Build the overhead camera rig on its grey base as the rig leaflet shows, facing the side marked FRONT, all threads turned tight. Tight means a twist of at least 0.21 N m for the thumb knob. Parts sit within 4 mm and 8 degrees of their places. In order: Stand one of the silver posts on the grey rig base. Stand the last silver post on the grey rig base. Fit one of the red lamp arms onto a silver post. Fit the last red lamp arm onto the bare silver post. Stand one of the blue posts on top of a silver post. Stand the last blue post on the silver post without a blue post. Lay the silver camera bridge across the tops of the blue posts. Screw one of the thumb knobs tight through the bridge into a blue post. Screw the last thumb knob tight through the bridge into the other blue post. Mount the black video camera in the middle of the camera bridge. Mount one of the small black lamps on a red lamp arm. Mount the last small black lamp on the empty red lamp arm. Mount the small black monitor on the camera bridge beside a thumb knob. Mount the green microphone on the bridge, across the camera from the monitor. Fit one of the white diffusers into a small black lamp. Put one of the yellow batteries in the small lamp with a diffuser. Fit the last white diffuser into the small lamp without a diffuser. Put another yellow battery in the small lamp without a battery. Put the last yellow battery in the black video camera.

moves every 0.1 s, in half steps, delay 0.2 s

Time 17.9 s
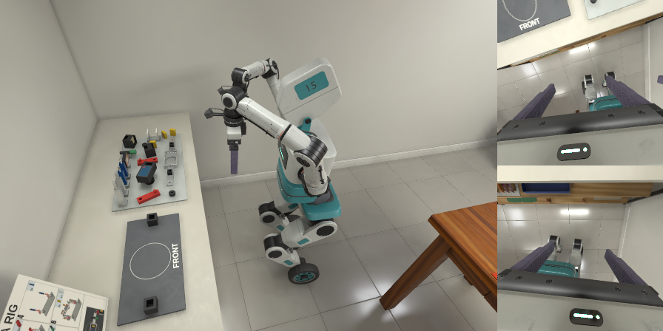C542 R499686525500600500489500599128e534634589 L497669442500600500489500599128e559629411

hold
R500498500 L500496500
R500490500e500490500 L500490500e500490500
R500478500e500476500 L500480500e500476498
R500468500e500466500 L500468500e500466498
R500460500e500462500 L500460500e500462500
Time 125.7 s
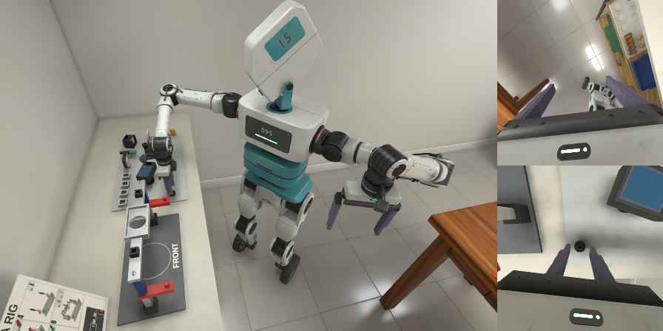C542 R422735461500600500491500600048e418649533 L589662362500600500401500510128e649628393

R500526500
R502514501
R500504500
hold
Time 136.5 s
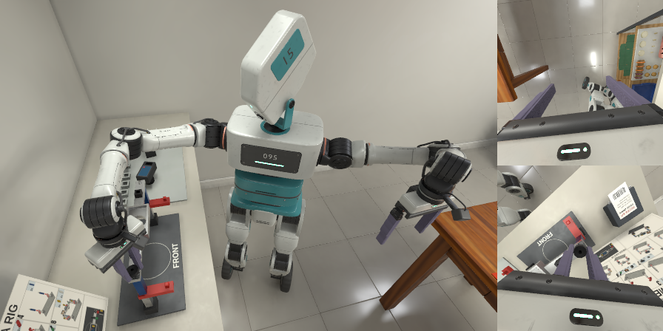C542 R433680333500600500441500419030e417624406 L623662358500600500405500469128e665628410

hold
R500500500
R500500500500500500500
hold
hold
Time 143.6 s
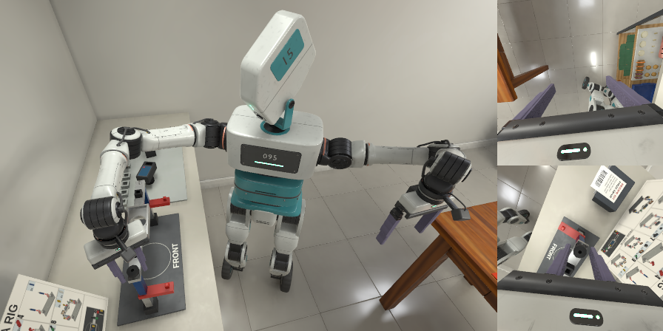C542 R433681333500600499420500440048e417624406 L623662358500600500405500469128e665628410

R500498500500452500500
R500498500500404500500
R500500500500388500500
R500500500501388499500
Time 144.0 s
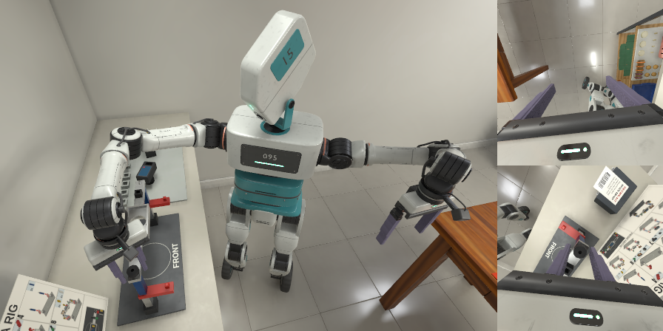C542 R434681333500600500430500428048e418624406 L623662358500600500405500469128e665628410

R500498500500388500500
R500500500499386499500e499500501
R499500501499386499500
R500500500500388500500
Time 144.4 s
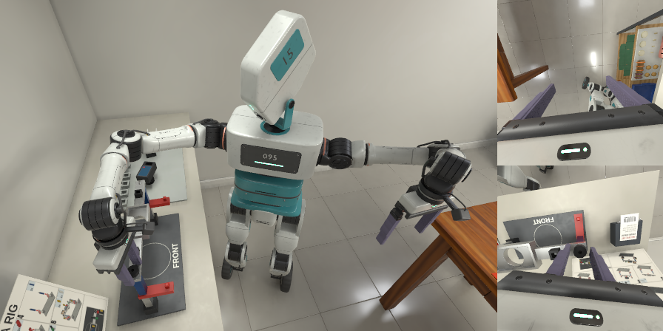C542 R434680333501600500509500400048e418626405 L623662358500600500405500469128e665628410

R500502500500388500500
R501500499500388500500
R500500500500388500500
R500500500499386499500
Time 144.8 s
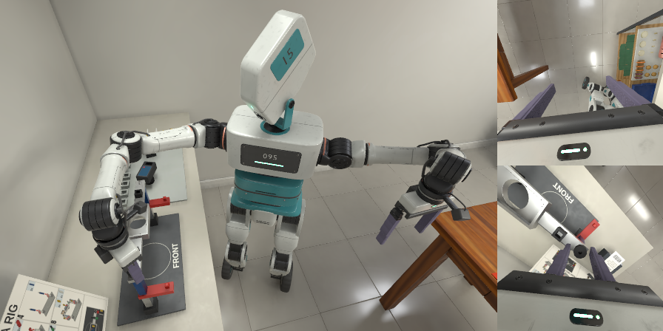C542 R434681333501600501582500443048e418627404 L623662358500600500405500469128e665628410

R500500500499386499500
R499500501500388500500
R500500500500388500500e501498499
R500500500500388500500
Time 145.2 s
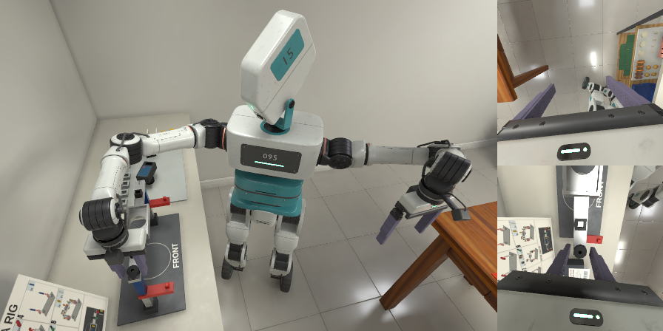C542 R434681333500600501597499526048e417628404 L623662358500600500405500469128e665628410

R500500500500388500500
R499500499501388499500
R500500500501388499500
R500500500500386500500
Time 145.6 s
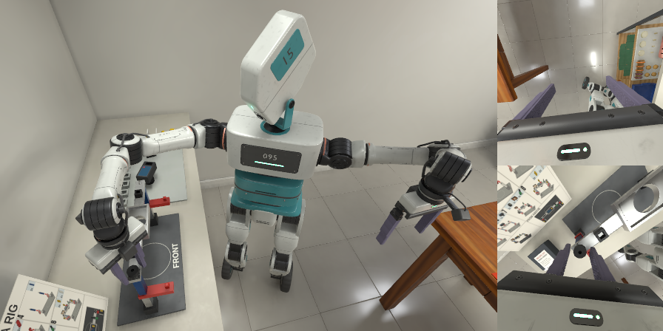C542 R434680333499600501543500590048e417629404 L623662358500600500405500469128e665628410

R500500500500386500500
R500500500499388499500
R500500500499388499500e497498503
R500500500500388500475
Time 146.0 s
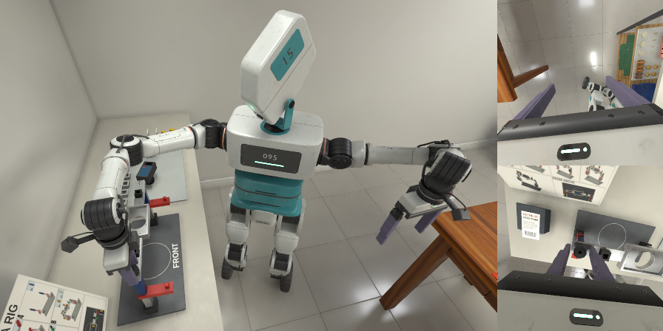C542 R434681333499600501459499591048e417630404 L623662358500600500405500469128e665628410

R500500500500388500500
R500500500500394500500
R500500500500434500500
hold
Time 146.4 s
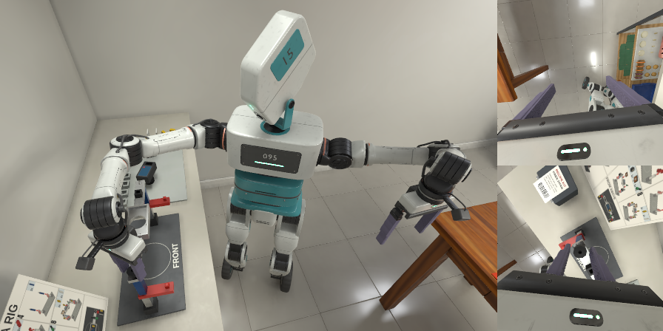C542 R434680333500600500404500528048e417630404 L623662358500600500405500469128e665628410

hold
hold
R500500500500500500493
hold
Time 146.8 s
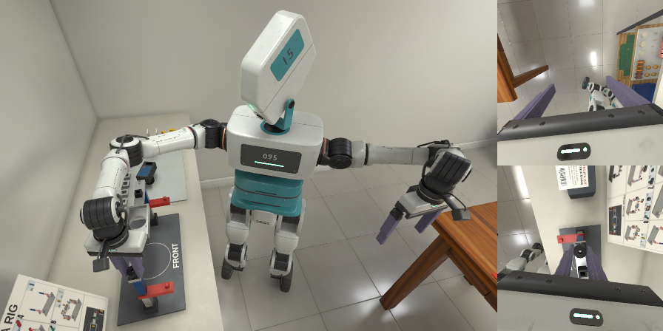C542 R434681333500600500400500499029e417631404 L623662358500600500405500469128e665628410

R500500500500500500504
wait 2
R500500500500548500500
R500500500500596500500
R500500500500612500500
R500500500501612501500e504490499
R500500500501612501500
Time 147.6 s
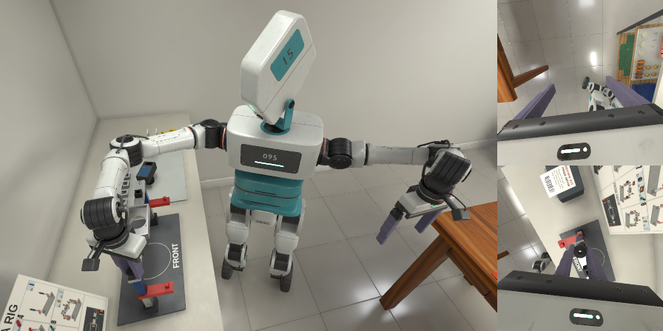C542 R434681333500600500406500535029e417631404 L623662358500600500405500469128e665628410

R499500501500614500500
R499500501500614500500
R499500501501612501500
R500500500501612501500
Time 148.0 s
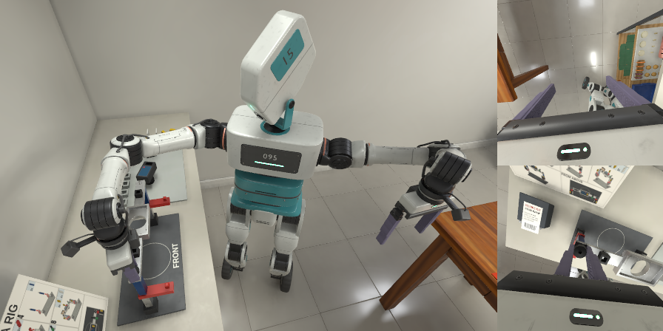C542 R434681333500600500466500594029e417629404 L623662358500600500405500469128e665628410

R500500500501614501500
R499500501500614500500e500490503
R499500501500612500500
R500500500500612500500
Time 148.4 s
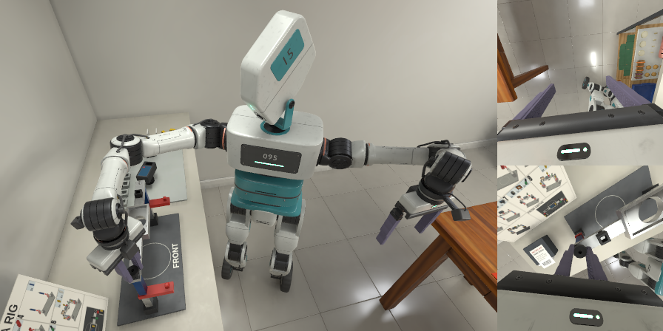C542 R434681333500600501550499587029e418629404 L623662358500600500405500469128e665628410

R500500500501614501500
R500500500501614501500
R500500500500612500500
R500500500500612500500
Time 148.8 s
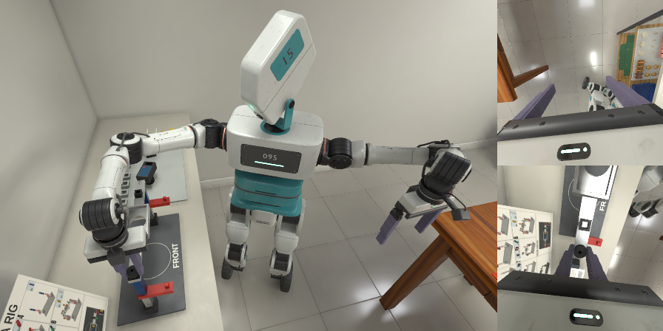C542 R434681333500600501598499518029e418628404 L623662358500600500405500469128e665628410

R500500500501614501500e501490504
R500500500501614501500
R500500500501612501500
R500500500501612501500
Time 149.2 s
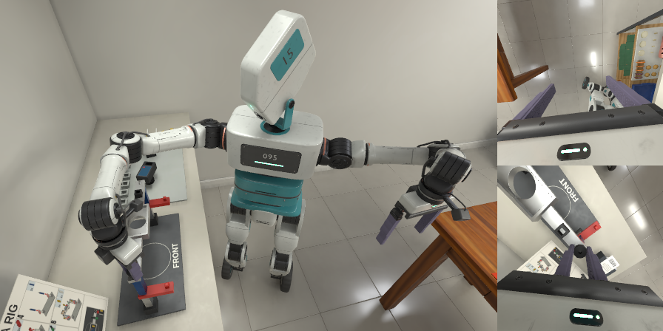C542 R434681333501600501577500437029e417627405 L623662358500600500405500469128e665628410

R500500500501614501500
R500500500501614501500
R499500501500612500519
R499500501500612500500e500488506
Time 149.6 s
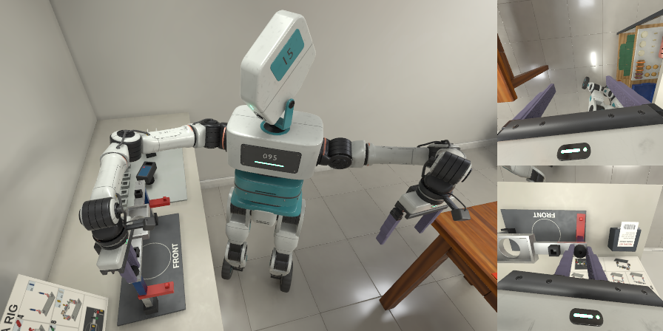C542 R434681333501600500502500400029e417626405 L623662358500600500405500469128e665628410

R500500500501606501500
R500500500501564501500
R500500500500522500500
hold
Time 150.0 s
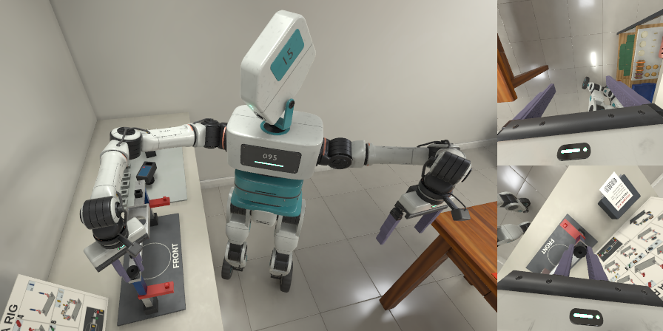C542 R433681333500600499426500432041e418624406 L623662358500600500405500469128e665628410

hold
hold
hold
R500500500500452500500
R501498501501402499500
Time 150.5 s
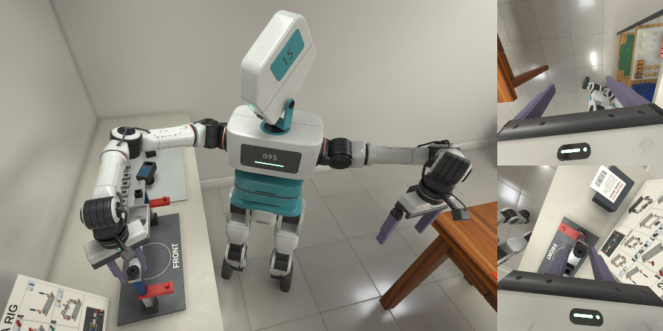C542 R433681333500600499420500440048e417624406 L623662358500600500405500469128e665628410

R500498500501388499500
R501500499500388500500
R500500500499388501500
R499500501499386499500
